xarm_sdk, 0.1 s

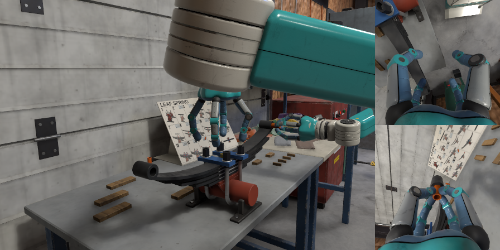R 558 -83 193, 97 26 0, -12 44 -89, 12, tips 0 -13 122, 12 0 123, 0 12 124, -13 0 123. L 375 367 256, -1 -1 -100, -78 -63 1, 77, tips 0 45 123, 45 0 123, 0 -45 123, -45 0 123. Base. Camera -55 760 381, 80 -58 -17, -59 -81 -3
right.set_servo_cartesian([558.4, -83.4, 193.2, -90.2, 27.1, -75.3])
right.set_gripper_position(81)
right.move_thumb(0.0, -12.9, 122.3)
right.move_index(12.3, 0.0, 122.7)
right.move_middle(0.0, 12.4, 123.5)
right.move_ring(-13.2, 0.0, 122.6)
left.set_servo_cartesian([374.9, 367.3, 255.6, 179.5, -0.1, -51.3])
left.set_gripper_position(517)
left.move_thumb(0.0, 45.0, 122.8)
left.move_index(44.7, 0.0, 123.2)
left.move_middle(0.0, -45.2, 123.2)
left.move_ring(-45.3, 0.0, 123.2)
base.move(0.0, 0.0, 0.0)

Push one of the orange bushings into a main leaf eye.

right.set_servo_cartesian([562.3, -81.8, 193.3, -90.2, 27.1, -75.2])
right.set_gripper_position(0)
right.move_thumb(0.0, -4.8, 118.3)
right.move_index(0.4, 0.0, 116.8)
right.move_middle(-1.0, -0.6, 117.2)
right.move_ring(-1.1, -1.0, 116.5)
left.set_servo_cartesian([375.0, 367.4, 255.5, 179.5, -0.1, -51.3])
left.set_gripper_position(516)
left.move_thumb(0.0, 45.4, 122.8)
left.move_index(44.5, 0.0, 123.2)
left.move_middle(0.0, -45.0, 123.2)
left.move_ring(-45.0, 0.0, 123.2)
